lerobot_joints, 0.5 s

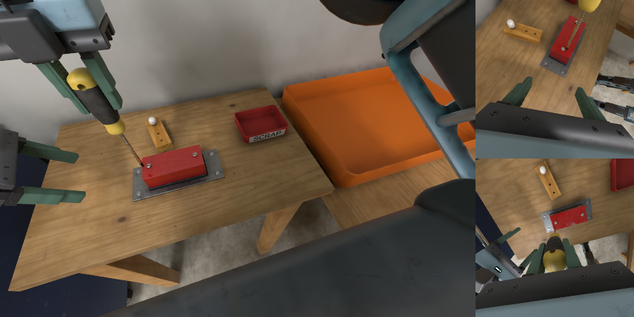R joints 149 -6 -93 67 119 -95 77, 470 98 228, 0 0 -100, -6 -100 0, 31. L joints 142 68 -108 123 113 -56 -27, 452 207 107, 14 -55 -82, -97 -26 1, 85. Torso joints 368. Base. Camera 198 -22 400, 56 -17 -81, -30 -96 0
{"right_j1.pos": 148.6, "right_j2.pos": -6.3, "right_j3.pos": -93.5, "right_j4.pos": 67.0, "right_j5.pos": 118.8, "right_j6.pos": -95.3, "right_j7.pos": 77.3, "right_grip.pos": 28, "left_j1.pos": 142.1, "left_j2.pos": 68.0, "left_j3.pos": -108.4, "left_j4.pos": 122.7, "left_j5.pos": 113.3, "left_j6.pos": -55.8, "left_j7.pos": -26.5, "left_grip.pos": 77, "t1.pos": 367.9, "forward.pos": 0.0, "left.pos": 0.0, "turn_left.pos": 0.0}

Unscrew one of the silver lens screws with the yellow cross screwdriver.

{"right_j1.pos": 151.3, "right_j2.pos": -6.9, "right_j3.pos": -97.6, "right_j4.pos": 66.5, "right_j5.pos": 122.3, "right_j6.pos": -93.7, "right_j7.pos": 104.7, "right_grip.pos": 0, "left_j1.pos": 142.1, "left_j2.pos": 68.0, "left_j3.pos": -108.3, "left_j4.pos": 122.7, "left_j5.pos": 113.3, "left_j6.pos": -55.8, "left_j7.pos": -26.5, "left_grip.pos": 77, "t1.pos": 367.6, "forward.pos": 0.1, "left.pos": 0.2, "turn_left.pos": 0.0}
